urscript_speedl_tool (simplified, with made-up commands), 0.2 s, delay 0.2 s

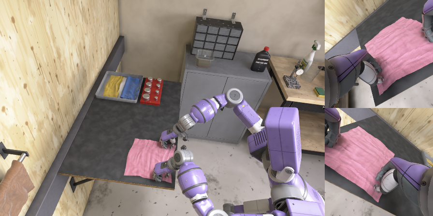R 130 1063 799, 15 99 -2, -98 15 12, 15, tips 15 32 125, 21 61 125, 4 62 125, -12 63 122. L 101 1063 612, 16 99 -2, 98 -16 -12, 14, tips 15 -32 124, 21 -61 125, 4 -62 125, -13 -63 122. Base. Camera 1980, 6 69 72, 100 -9 0

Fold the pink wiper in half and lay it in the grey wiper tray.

right: speedl(in_tool([0.002, -0.018, 0.003, 0.00, 0.00, 0.00]), a=5)
right: rq_move(215)
right: set_thumb([0.000, 0.000, 0.000])
right: set_index([0.000, 0.000, 0.000])
right: set_middle([0.000, 0.000, 0.000])
right: set_ring([0.000, 0.000, 0.000])
left: speedl(in_tool([0.000, 0.023, 0.000, 0.00, 0.00, 0.00]), a=5)
left: rq_move(215)
left: set_thumb([0.000, 0.000, 0.000])
left: set_index([0.000, -0.007, 0.005])
left: set_middle([0.000, 0.000, 0.000])
left: set_ring([0.000, 0.000, 0.000])
set_base([0.000, 0.000, 0.00])
